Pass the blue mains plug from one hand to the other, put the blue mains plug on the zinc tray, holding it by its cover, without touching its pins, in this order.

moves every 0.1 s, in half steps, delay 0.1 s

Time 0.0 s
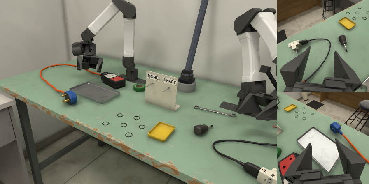C525 R445589501507555417403483481075 L589591402434565462475529593075

hold
R501502496503496505500 L488492505498506500500
R502504490508488510500 L472480513495514497500
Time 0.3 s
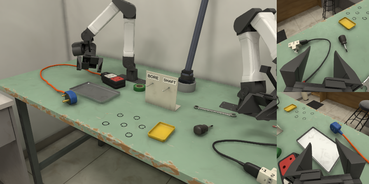C525 R445589500508555417404483480075 L589591403433564463476529593075

R504504485514482516500 L453468521491522496500
R504504478519476523500 L439458528489528495500
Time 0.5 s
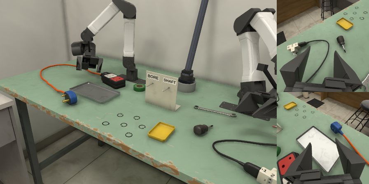C525 R446590499510559420406480474075 L585589405432564466483531593075

R504506478520472526500 L430456532487532495500
R504508478520472528500 L425454534487532495500
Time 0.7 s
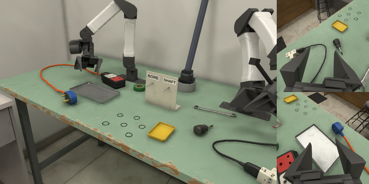C525 R446590497512565425410475464075 L578584407429564470493535593075

R503506480520472528500 L424456538487532495500
R503506480520472528500 L420458539486534497500
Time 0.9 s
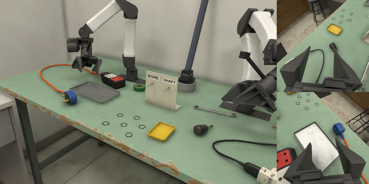C525 R447591495512570430416470455075 L571580411427564475503539592075

R501506480519470530500 L418460539485534496500
R501506480517470529500 L416460538485532496500
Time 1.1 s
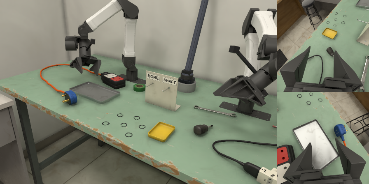C525 R447592494513575435421467448075 L565578414426564480511542590075

R502504478517470529500 L423464534486528498500
R501504480517472529500 L438472523490524499500
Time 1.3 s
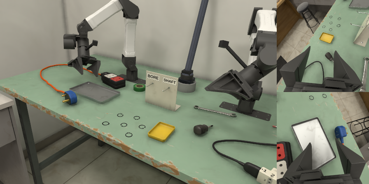C525 R447593491511580442432463436075 L556573418424563485523547585075

R499504479517472531500 L459484514494516499500
R499504481517472531500
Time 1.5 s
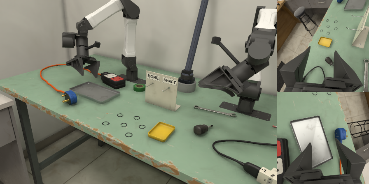C525 R447593489509585447442462428075 L551572420423563489528549583075

R497502481517472531500 L494496500
R497502481517472531500 L496496499
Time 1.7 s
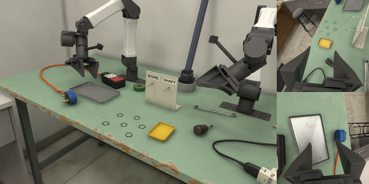C525 R447594488505588453452461421075 L551572421424564489529549582075

R497502481514472533500
R498504483514472533500
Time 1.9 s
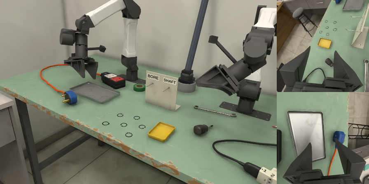C525 R447594486501591458464461415075 L550572421424564490529549582075

R498504485514472533500
R494502482512474532500
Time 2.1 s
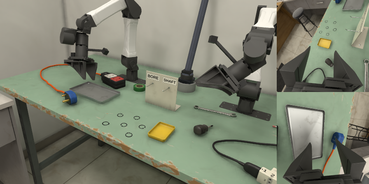C525 R447595485495593463475463410075 L551572421424564490529549582075

R492502482512474532500
R492502482512474532500
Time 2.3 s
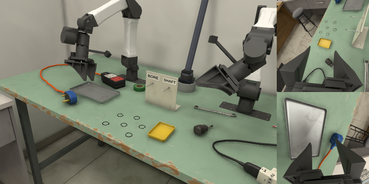C525 R447596484491593466484464408075 L551572421424564490529549582075

R494500484512472534500
R494500484512472534500
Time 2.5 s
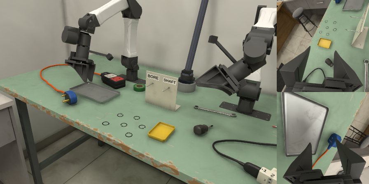C525 R447597482482594470498469405075 L551572421424564490529549582075

R493500486512474534500
R493502488512476534500
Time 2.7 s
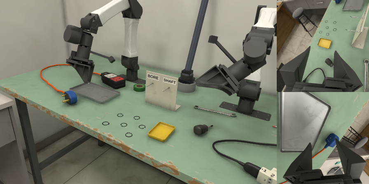C525 R446597481477593471507472404075 L551572421424564490529549582075

R495502488512476534500
R495504488511474536500
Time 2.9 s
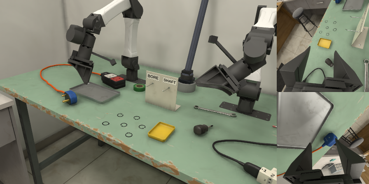C525 R445597479467590473519479404075 L551572421424564490529549582075

R497504489511476536500
R496506491511476536500
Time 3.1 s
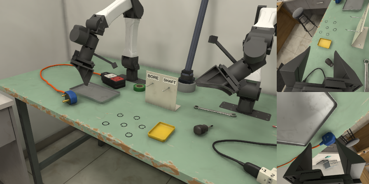C525 R445597478461588473527483405075 L551572421424564490529549582075

R494504490509478535500
R492504490509478535500
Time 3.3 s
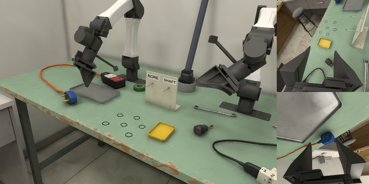C525 R444598478453584474536491407075 L551572421424564490529549582075

R492502492509478537500
R493504494509480537500
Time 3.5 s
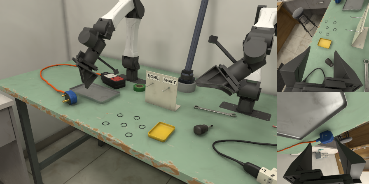C525 R443598476443578472544500410075 L551572421424564490529549582075

R493504496508482533500
R495502497505486528500
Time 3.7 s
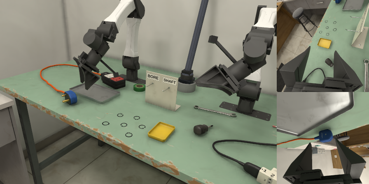C525 R443599476437572471549508413075 L551572421424564490529549582075

R494500499503492519500
hold
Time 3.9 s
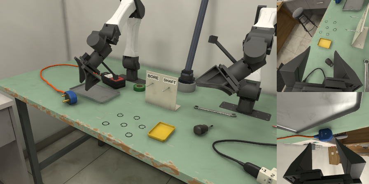C525 R442599476433568470551513415075 L551572421424564490529549582075

hold
hold
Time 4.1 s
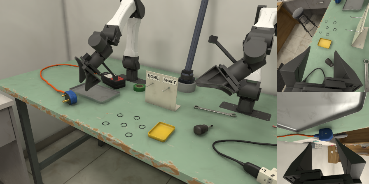C525 R442599476432567470551513415075 L551572421424564490529549582075

R487506480501494502500
R473514462501490502500
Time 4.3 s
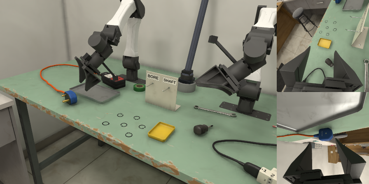C525 R441599475432567469552514416075 L551572421424564490529549582075

R460530457501490502500
R451540465
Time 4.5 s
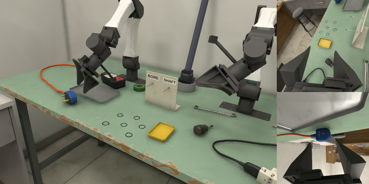C525 R438602471433567467555515418075 L550572421424564490529549582075

R457538476
R467528483
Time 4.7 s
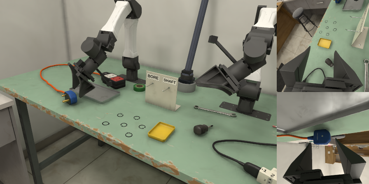C525 R434606469433567467555515418075 L551572421424564490529549582075

R480512491
R489504493
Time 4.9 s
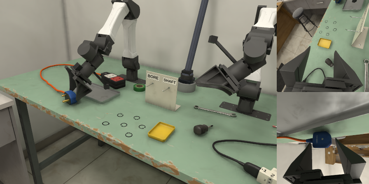C525 R432608468433567467555515418075 L550572421424564490529549582075

hold
hold
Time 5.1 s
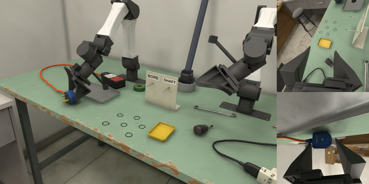C525 R432608468433566467555515418075 L550572421424564490529549582075

R496500499500500500471
hold
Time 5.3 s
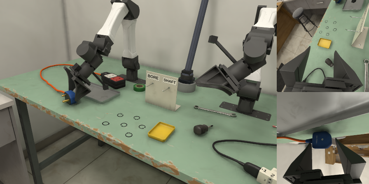C525 R432608468433566467555515418073 L550572421424564490529549582075

hold
hold
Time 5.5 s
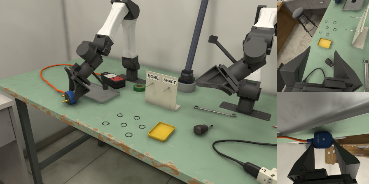C525 R431608468433566467555515418058 L550572421424564490529549582075

R499498496 L497496497498500501500
R501480494498498500500 L487494503494506500500
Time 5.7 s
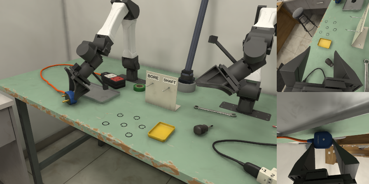C525 R432608468433566467555515418057 L550571421423563489529549582075

R503458495499494498500 L473492510490514499500
R513436491495484495500 L456488518485524500500
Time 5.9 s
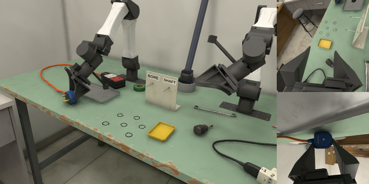C525 R432606469434568468556516419057 L548571422423563491533551580075

R526420480487472493500 L445482523483530502500
R533416475484466492500 L437478529481534503500
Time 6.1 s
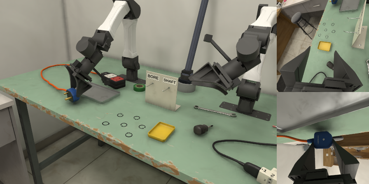C525 R435601468440571462563512424057 L543570424422563495540555573075

R536420474484464492500 L432478532479534503500
R542428474484464490500 L428476533479534503500
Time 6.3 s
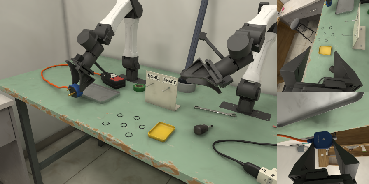C525 R438597467446572455570508429057 L539568426421562499545559567075

R548432473484462490500 L426476532481534503500
R555434473484462492500 L423474534481534503500
